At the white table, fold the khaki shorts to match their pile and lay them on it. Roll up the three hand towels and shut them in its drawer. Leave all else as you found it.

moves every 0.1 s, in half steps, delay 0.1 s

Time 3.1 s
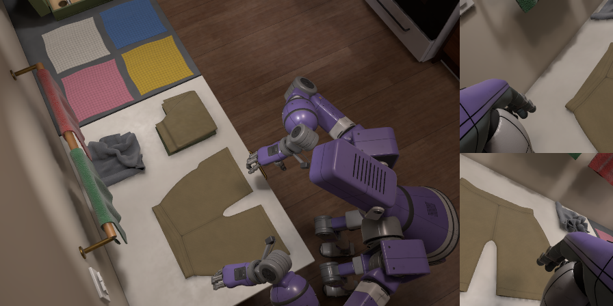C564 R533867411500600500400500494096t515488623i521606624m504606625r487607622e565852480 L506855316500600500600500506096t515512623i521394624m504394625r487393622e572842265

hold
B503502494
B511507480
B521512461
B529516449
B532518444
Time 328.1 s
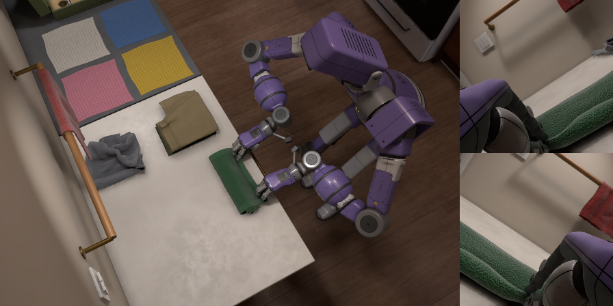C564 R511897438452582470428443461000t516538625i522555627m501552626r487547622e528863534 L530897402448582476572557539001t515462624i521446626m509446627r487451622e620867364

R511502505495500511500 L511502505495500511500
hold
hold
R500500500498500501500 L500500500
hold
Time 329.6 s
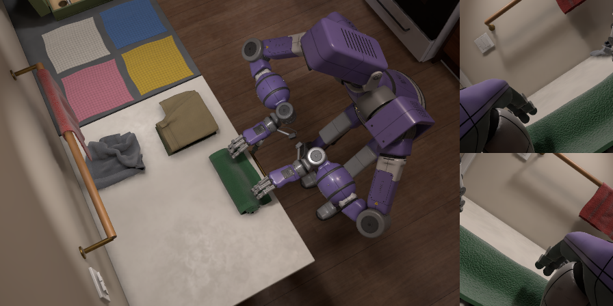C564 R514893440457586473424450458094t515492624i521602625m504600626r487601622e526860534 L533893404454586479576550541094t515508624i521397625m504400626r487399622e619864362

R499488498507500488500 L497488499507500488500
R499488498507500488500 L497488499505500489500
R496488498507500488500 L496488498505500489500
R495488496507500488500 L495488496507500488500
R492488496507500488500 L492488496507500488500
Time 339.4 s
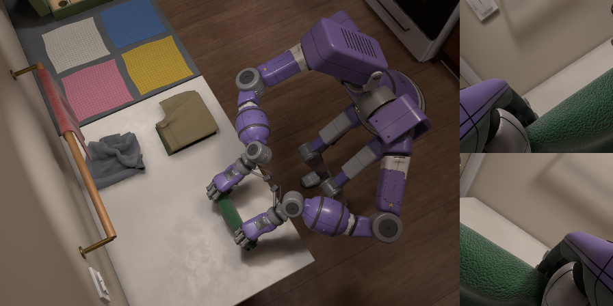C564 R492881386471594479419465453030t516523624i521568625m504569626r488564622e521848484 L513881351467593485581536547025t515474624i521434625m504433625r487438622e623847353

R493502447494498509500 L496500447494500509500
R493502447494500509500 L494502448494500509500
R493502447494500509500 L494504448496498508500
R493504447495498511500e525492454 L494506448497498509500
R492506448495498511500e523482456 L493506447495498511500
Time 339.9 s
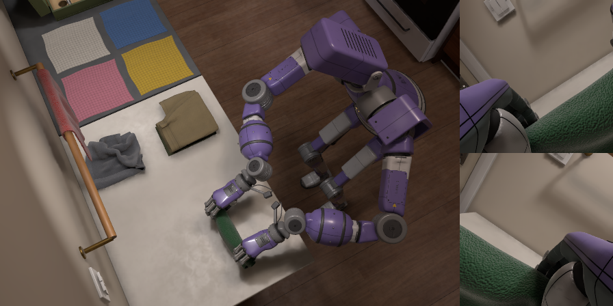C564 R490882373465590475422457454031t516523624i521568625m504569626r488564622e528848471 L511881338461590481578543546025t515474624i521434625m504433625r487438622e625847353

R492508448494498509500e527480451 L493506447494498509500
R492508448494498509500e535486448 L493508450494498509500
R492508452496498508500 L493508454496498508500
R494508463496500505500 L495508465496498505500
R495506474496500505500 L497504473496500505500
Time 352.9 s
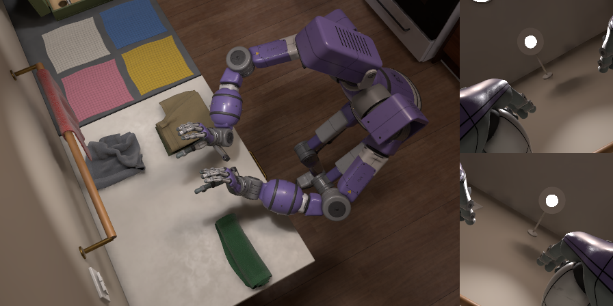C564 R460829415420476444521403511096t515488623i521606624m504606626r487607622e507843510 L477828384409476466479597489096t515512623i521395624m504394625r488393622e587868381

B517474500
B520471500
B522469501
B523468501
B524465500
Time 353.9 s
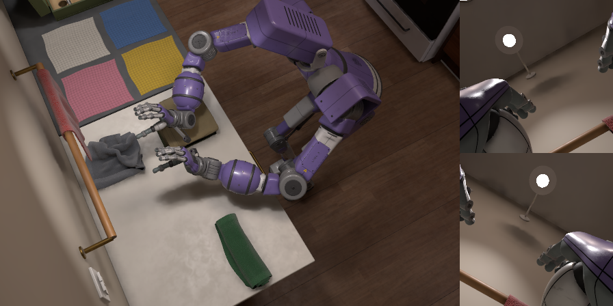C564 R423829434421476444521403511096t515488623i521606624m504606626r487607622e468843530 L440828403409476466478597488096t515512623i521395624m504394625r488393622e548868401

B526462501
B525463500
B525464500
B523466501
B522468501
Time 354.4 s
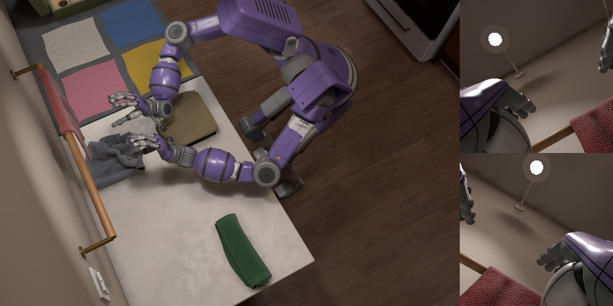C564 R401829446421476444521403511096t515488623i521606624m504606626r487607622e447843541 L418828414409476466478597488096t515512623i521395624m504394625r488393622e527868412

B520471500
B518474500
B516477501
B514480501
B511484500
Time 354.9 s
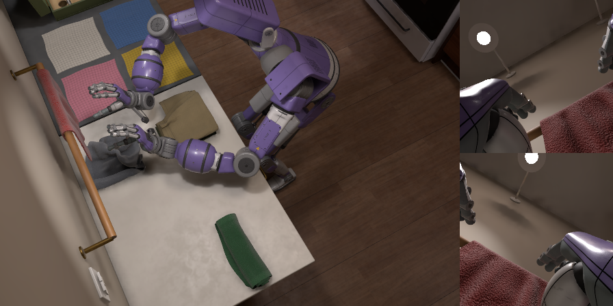C564 R386829453421476444521403511096t515488623i521606624m504606626r487607622e432843548 L403828422409476465479597488096t515512623i521395624m504394625r488393622e513868420

B508488500
B505492500
B503495500
hold
hold
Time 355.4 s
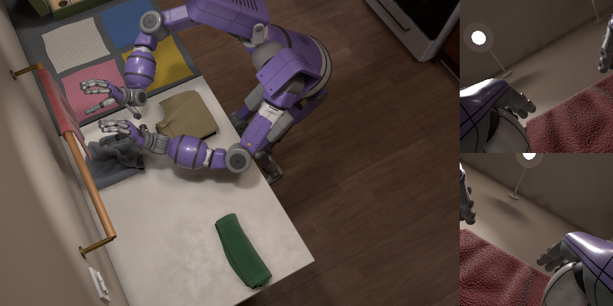C564 R380829456421476444521403511096t515488623i521606624m504606626r487607622e428843551 L397828425409476465479597488096t515512623i521395624m504394625r488393622e509868422

hold
hold
hold
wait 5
R496504501 L494506499
R490510499 L489510498
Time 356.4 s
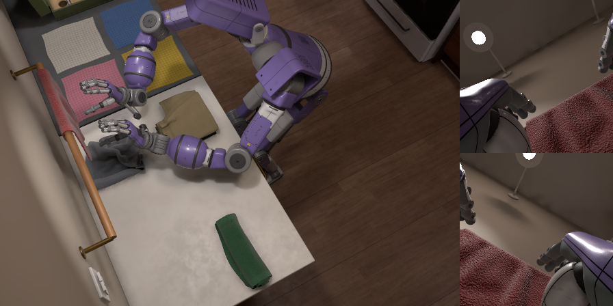C564 R380829456421476444521403511096t515488623i521606624m504606626r487607622e428843550 L397829425409476465478597488096t515512623i521395624m504394625r488393622e508868423

R485516496500502500500 L483516497
R481516493 L479518495502502499500
R477514491 L474516491
R473510489 L472510487
R468506485 L468504485
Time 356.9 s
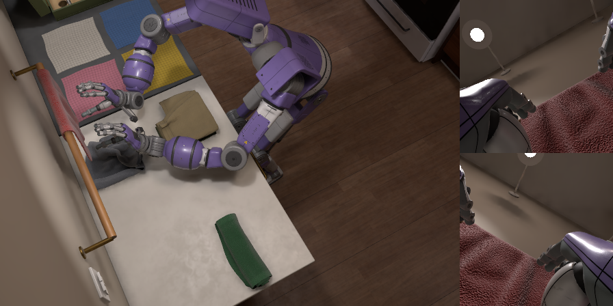C564 R375832455420476444521403511096t515488623i521606624m504606626r487607622e429845546 L392833423409476466479597489096t515512623i521395624m504394625r488393622e503866425

R464502483498500501500 L466502482498500501500
R466500482499500503500 L466502482
R473498485499502503500 L470500484499500503500
R481490489 L479492490499500503500
R488482493498500501500 L487482494499500503500
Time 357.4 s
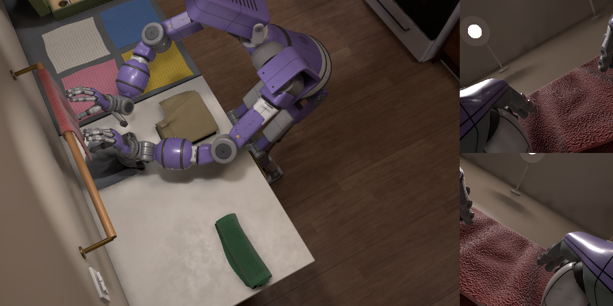C564 R367833451421474445523403512096t515488623i521606624m504606626r487607622e431845536 L384833419409474467477596488096t515512623i521395624m504394625r488393622e494860430

R493472497499500503500 L495472496
R497468499 L497466499
R500470500 L500470500
R501476502 L503476501
R501482502 L502482499
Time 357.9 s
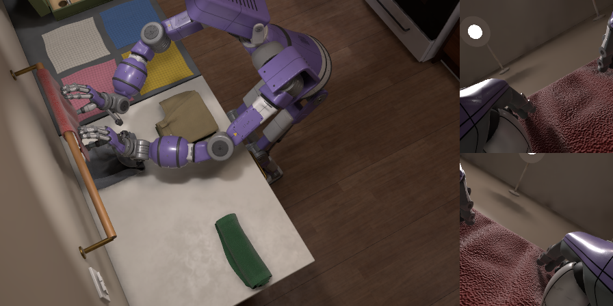C564 R366825450421473445524404512096t515488623i521606624m504606626r487607622e430842537 L383825418410473467476596488096t515512623i521395624m504394625r488393622e494857428

R500488500 L502486499498500501500
R500494500
L500498500
hold
hold
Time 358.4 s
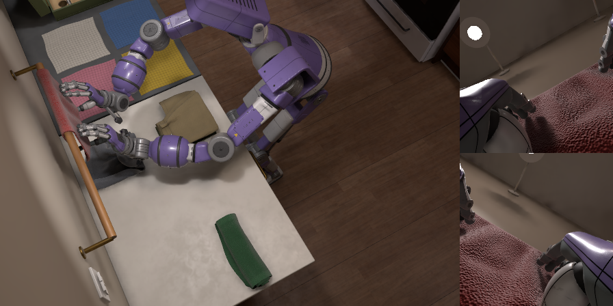C564 R366823450421473445524404512096t515488623i521606624m504606626r487607622e430841538 L383823418410472467475596487096t515512623i521395624m504394625r488393622e494857428

hold
hold
hold
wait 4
R503502501t500511502i500491502m500495500r500495500 L501504502t500491501i500505501m500505500r500505500
R504504502 L504506502
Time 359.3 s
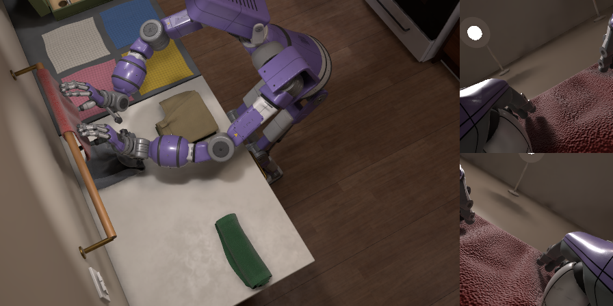C564 R366823450421473445524404512096t515489623i521605624m504606626r487607622e430841538 L383823418410472467475596487096t515512623i521395624m504394625r488393622e494857428

R504506502i500493501r500496500 L504506502t500492501i500505501m500505500r500504500
R504508502t500505500i500497500m500496500r500496500 L503506501t500494500i500500499m500505500r500504500
R504508502t500504500i500497500m500496500r500496500 L504508502502500499500t500494500m500505500r500504500
R504508502t500504500m500496500r500496500 L504508502t500495500i500496498m500505500r500504500
R503506501t499505500i500497500m500495500r500496500e499496498 L504506502t500494500m500505500r500504500
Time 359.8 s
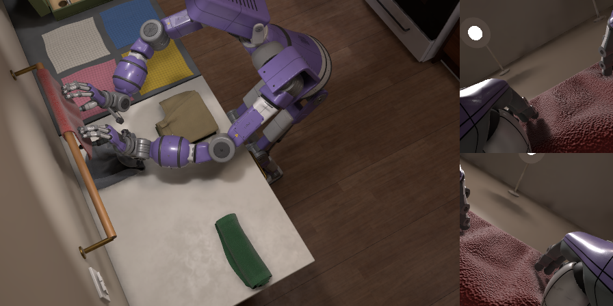C564 R367825451421473445525404512079t516502625i521594626m504598626r488598622e430842539 L384825419410473467476596488079t515498624i521405627m504403625r488402622e495858427

R503508501r500496500 L504506502t500494500m500505500r500505500
R504506502499500498500t500504500i500498500m500495500r500496500 L504508502t500494500i501491498m500505500
R504508502t500504500i500498500m500495500r500496500 L503508501t500495500m500505500r500505500
R504506502i500498500m500495500r500496500 L504506502t500495500m500505500r500505500
R504506502t500503500i500498500m500495500r500495500 L504506502499500498500t500496500i500496499m500505500r500505500
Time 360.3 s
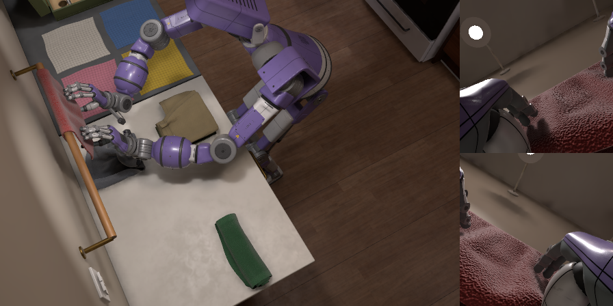C564 R368827451421473445524404513069t515507625i521591626m504591625r488593622e430843539 L385827419410473467476596488071t515491624i521399626m504410625r488408622e496860427

R501506502502500499500t500503500i500498500m500495500r500495500 L503506501t500496500m500505500r500505500
R500508500t500503500i500498500m500495500r500495500 L500508500t500497500m500505500r500505500
R500508500t500503500i500498500m500495500r500495500 L500508500502500499500t500497500m500505500r500505500
R502508499t500503500i500497500m500495500r500495500 L500506500t500497500m500505500r500505500
R500506500t500503500m500495500r500495500 L500506500m500505500r500505500
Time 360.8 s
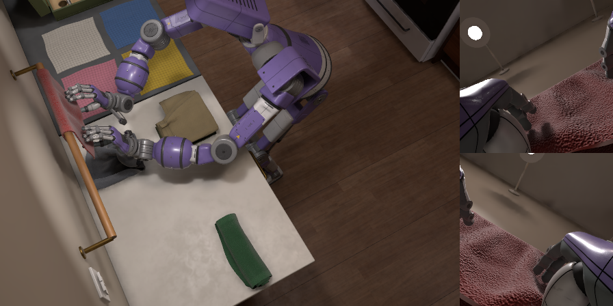C564 R368829452421474445523403512059t515511625i521588626m504584626r488585622e430843539 L385829420409474467477597488063t515486624i521396625m504418625r488416622e497860427

R500506500t500503500i500498500m500495500r500495500 L500508500t500498500m500505500r500505500
R500506500t500503500i500497500m500495500r500495500 L500508500t500498500m500505500r500505500
R500506500t500503500m500495500r500495500 L500506500t500498500m500505500r500505500
R500508500t500503500i500497500m500495500r500495500 L500506500t500498500m500505500r500505500
R500508500502500499500t500504500i500497500m500494500r500495500 L500508500t500498500m500505500r500505500
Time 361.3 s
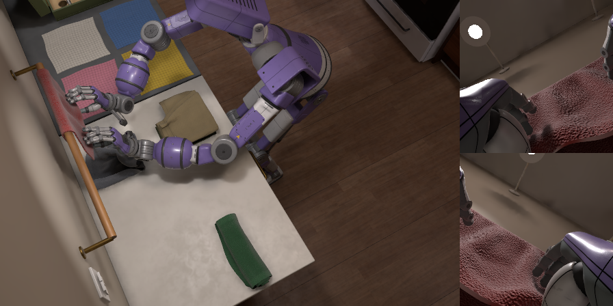C564 R369831452421474445523403512048t515516625i521584626m504575626r488576622e430844539 L385831420409474467477597488056t515482624i521396625m504427625r488425622e497861428

R500506500t500504500i500497500m500494500r500495500 L500508500t500498500m500505500r500505500
R500506500t500504500i500496500m500494500r500495500 L500508500t500498500m500505500r500505500
R500508500t500504500i500496500m500494500r500495500 L500506500502500499500t500497500m500505500r500505500
R500508500t500504500i500495500m500494500r500495500 L500506500m500505500r500505500
R500506500t500505500i500494500m500494500r500495500 L500506500t500497500m500505500r500505500
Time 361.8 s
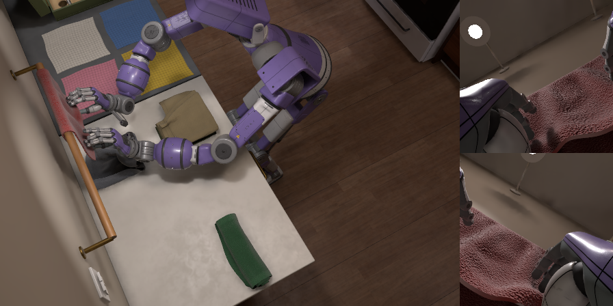C564 R369833451420475445523403511035t515522625i521578626m504566626r488569622e431845539 L385833419409475466478597489049t515479624i521396625m504434625r488433622e497861428

R500506500499500498500t500505500i500494500m500494500r500495500 L498506501t500497500m500505500r500505500
R500506500t500505500i500493500m500494500r500495500 L498506501m500505500r500505500
R500506500t500505500i500493500m500494500r500495500 L500506500499500498500t500497500m500505500r500505500
R500506500t500505500i500493500m500494500r500495500 L500508500t500497500m500505500r500505500
R500508500502500499500t500505500i500493500m500494500r500495500 L500508500t500497500m500505500r500505500
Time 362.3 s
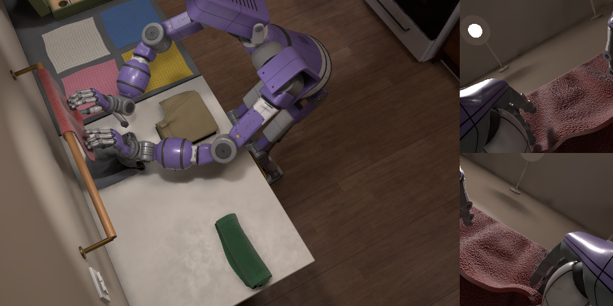C564 R369834451420475445522403512019t515528625i521569626m504557626r488561622e431846538 L385834420409476466478597488042t515476624i521396625m504441626r488440622e497862428

R500508500t500505499i500493499m500494499r500494500 L500506500t500497500m500505500r500505500
R500506500t500506499i500493499m500494499r500494500 L500506500t500497500m500506500r500505500
R500504500t500505500i500494500m500494500r500494500 L500504500502500499500t500496500m500506500r500505500
Ri500495500m500495500r500494500 Lm500506500r500506500
Rt500504500i500495500r500494500 Lt499496500m500505499r500506500
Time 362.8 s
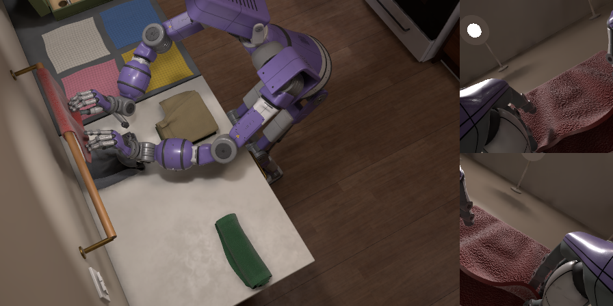C564 R369836451420476445522403511004t515535625i521558626m504550627r488552622e431847538 L385836420409476466479597489032t516470624i521396625m504451626r488448622e497862429

Rt500506500i500494500 Lt499497500
Rt500507499i500495500r500497499 Lt500496500
Rt500508499i500494499 Lt500496500
Rt500504499i500493498 Lt500495500r500501500
Rt502520493i499490496m501492495 Lt500495500
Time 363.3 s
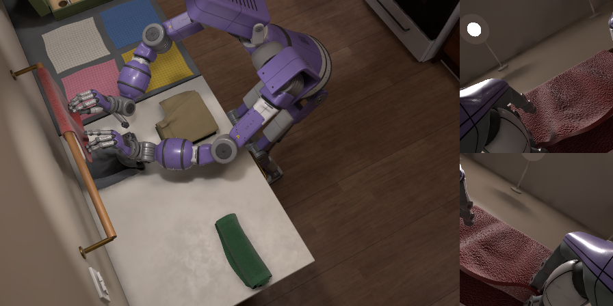C564 R369836451420476445522403511001t515536626i521552626m504551628r488547621e431847538 L385836420409476466479597489027t515466625i521396625m504452626r488453622e497862429

Rt504535484i498482491m501487492 Lt500494500
Rt506545474i498476487m501483490 Lt500493499
Lt500493499
Lt500491499
Rt506541476 Li500501501m500502499r499498500
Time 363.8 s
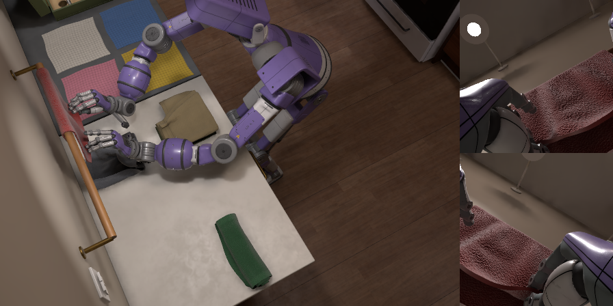C564 R369836451420476445522403511000t515540624i521551625m505551627r488547621e431847538 L385836420409476466479597489024t515463625i521396625m504451626r488453622e497862429

Lt502479492i500511503m500508496r500477500
Rm501483490 Lt504466482i499521504m501513493
Lt505461475i499525503m502516491
Lt502472481r500495499
Rt506541476 Lt499488492i500510500
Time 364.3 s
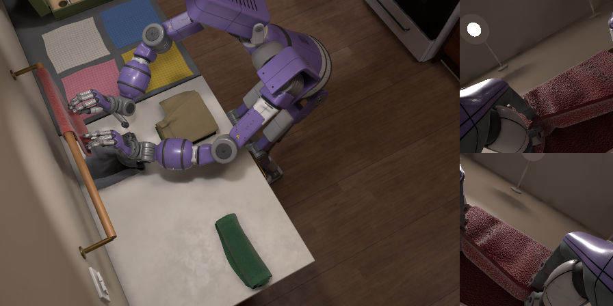C564 R369836451420476445522403511000t515540624i521551625m503550627r488547621e431847538 L385836420409476466479597489000t521433612i520417629m505459622r488431622e497862429

Lt499492495i500508500
Lt499492494m500501499
hold
hold
hold
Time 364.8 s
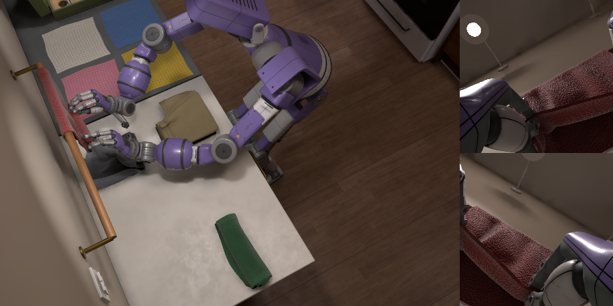C564 R369836451420476445522403511000t515541624i521551625m503550627r488547621e431847538 L385836420409476466479597489000t521431612i520417629m505464619r487431621e497862429

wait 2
Li500509500
hold
Lt497500499m500495502r500499500
R501500502 L503498501t495522509i500509499m499480506r500497500
R504498502 L504494502t495537512i501508497m499470506r500495500
R504498502 L504490502t494543512i501504497m499466506r500495500
R504498502 L504490502t493545506i500501497m499473502
R504498502 L506490501t497525501i500500499
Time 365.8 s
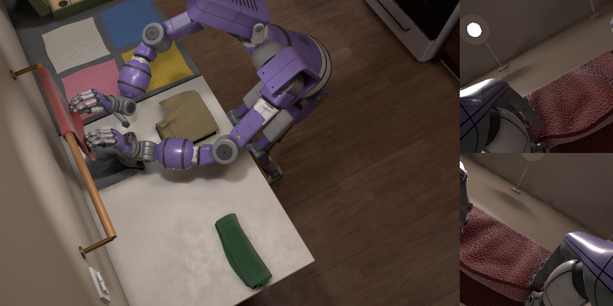C564 R369835452420476445522403511000t515541624i521551625m503550627r488547621e431847539 L386834420409476466479597489032t516474624i521425626m504429625r487426621e498862428

R507498503 L504490502t499508500m500496500
R507496503 L504490502t500498500
R507498503 L505488504t500496500
R505498504 L507488503
R504498502 L504490502t500499500
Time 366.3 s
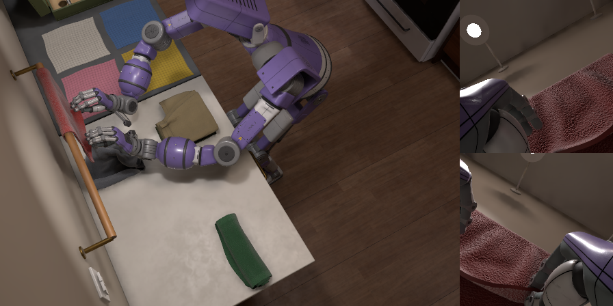C564 R371835453420476445521403511000t515541624i521551625m503550627r488547621e430846541 L387831421409476466479597489041t515482624i521426625m504425625r487425621e500863426

R504498502 L503492501
L503494501
R503500501 L503496501
L501498502
hold
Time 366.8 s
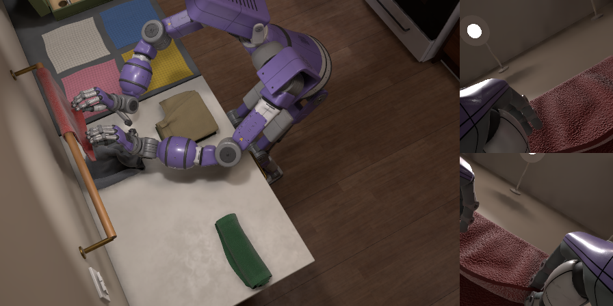C564 R372834453420476445522403511000t515541624i521551625m503550627r488547621e430846542 L388830421409476466479597489041t515481624i521426625m504425625r487425621e500863426

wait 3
L500502500t500497500i500503500m500503500r500504500
L500504500t500496500i500505500m500504500r500505500
L500508500m500504500
L500508500t500497500i500505500m500504500r500505500
L500506500t500497500i500504500m500504500r500505500
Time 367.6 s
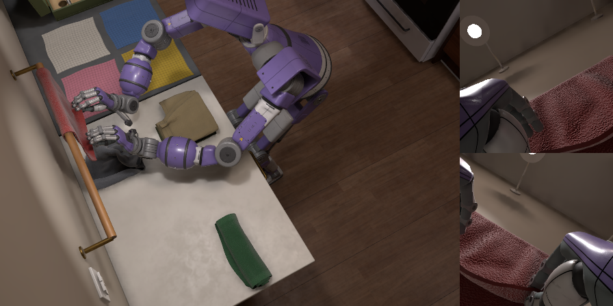C564 R372835453420476445522403511000t515541624i521551625m503550627r488547621e430846542 L388831421409476466479597489031t515477624i521432625m504430625r487432621e500863426

L500506500t500497500i500504500m500504500
L500508500t500497500i500505500m500504500r500505500
L500508500t500497500m500504500r500504500
L500506500t500497500i500505500m500504500r500505500
L500506500t500496500i500505500m500504500r500505500
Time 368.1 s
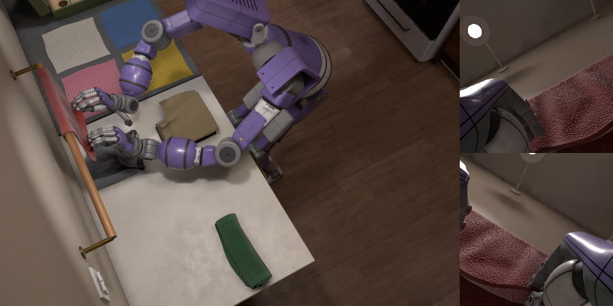C564 R372835453420476445522403511000t515541624i521551625m503550627r488547621e430846542 L388833421409476466479597489021t515473624i521438625m504436625r487438621e500863426

L500506500i500505500m500504500r500505500
L500506500t500496500i500505500m500504500r500505500
L500506500t500496500i500505500m500504500r500505500
L500506500t500496500i500505500m500504500r500505500
L500504500t500496500i500505500m500504500r500505500
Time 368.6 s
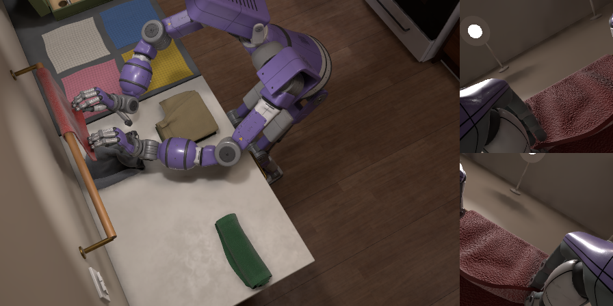C564 R372835453420476445522403511000t515541624i521551625m503550627r488547621e430846542 L388834421409476466479597489009t515468624i521445626m504442625r487446622e500864427

Lt500496500i500506499m500504500r500505500
Lt500496500i500506499m500504500r500505500
Lt500496500i500505499m500504500r500504500
Lt500495500m500505500
Lt500493500m500505500
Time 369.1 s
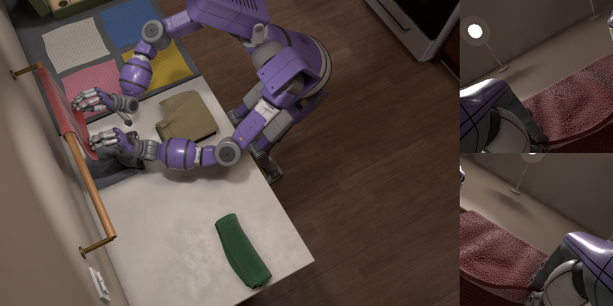C564 R372835453420476445522403511000t515541624i521551625m503550627r488547621e430846542 L388834421409476466479597489000t515465625i522450626m504449625r487453622e500864427

Lt500492499m500505500
Lt501489496i499507497m500502499
Lt503472489i497517493m501507496
Lt505459478i496525487m501511493
Lt506457476i495526486m501512493
R501498502
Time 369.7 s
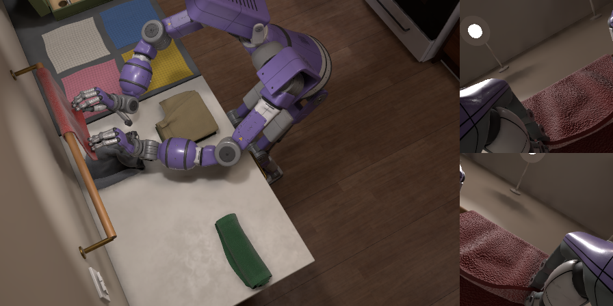C564 R372835453420476445522403511000t515541624i521551625m503550627r488547621e430846542 L388834421409476466479597489000t516461625i522452625m507451625r487453622e500864427

R508494504501500497500 L507494503501500497500
R516486509503500493500 L517486508504500495500
R524476515505500489500 L528478513506500491500m500513493
R531468518507500488500e487474552 L534470518507500488500
R535464520507500486500e488470554 L539464519507500486500
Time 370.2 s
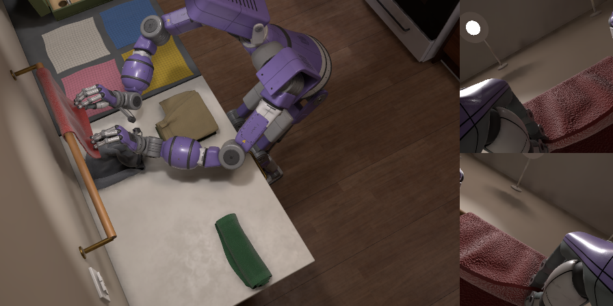C564 R376831455419482444516402509000t515541624i521551625m503550627r488547621e428843551 L392831423408482466484598492000t515460624i522452625m504452625r487453622e507867423

R538462520509500484500 L542460520508500483500t506459476
R539458522510500483500 L542458520508500483500
R539456522509498482500 L541456521510500483500
R539454522509498482500 L539454519510500483500
R536454522509500482500e497464536 L538454518509500482500
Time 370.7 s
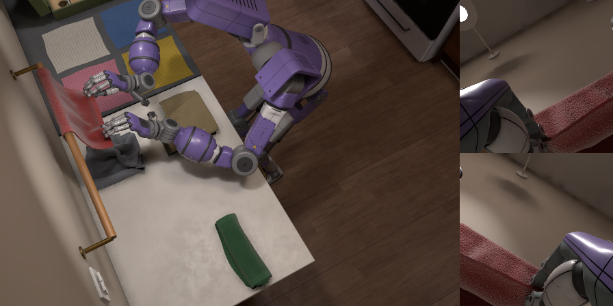C564 R386821461418500443500400500000t515541624i521552626m503549627r488547621e427836564 L403821429406500465500600501000t515459624i522451625m503453625r487453622e515872421

R532452519509500482500i498475487e497460528 L534452515509500482500
R530452516508500483500e497460521 L529454514508498483500
R527450515509500484500 L526452514508498483500
R524450515509500484500 L525450512508500483500
R523448513507500486500 L525448512509500484500
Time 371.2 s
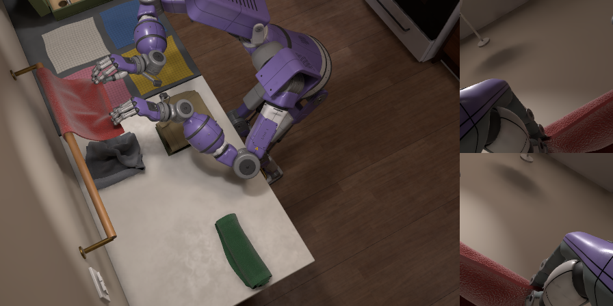C564 R395807466420520444482402491000t516542624i521552626m503549627r488547621e426825570 L412807433408519466517598509000t515458624i522451625m503453625r487453622e513862414

R521448513507502486500 L524448510509500484500e478446478
R521444513507502486500 L521446510507500486500e476442482
R521442513508500487500 L521444510507498486500e472442487
R518440512508500487500 L518440509507498486500
R514444510508502487500 L516442509506498487500
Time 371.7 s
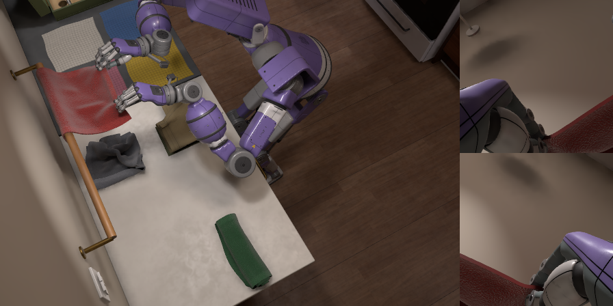C564 R401794469422532446471405484000t516542624i521552626m503549626r488547621e426814571 L418794436412533467529594516000t515458624i522451625m503453625r487453622e506847410

R512450507507502488500e505452497 L513448506505500489500e480470499
R511456505503502491500e506458498 L509456503504500492500e479454502
R505466504503500493500 L507466503503498493500
R502480503502500496500 L504478502502498496500
R501486502 L502488499502500499500
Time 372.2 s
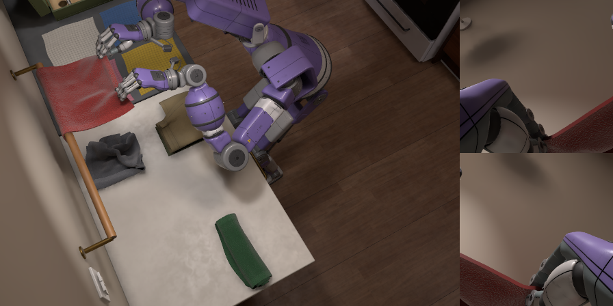C564 R403783470425542449463409480000t516542624i521553626m503549626r488547621e428805571 L421783437415541467537591519000t515458624i522451625m503452625r487453622e501836411

L501498497
hold
hold
hold
B496500500
B486502500
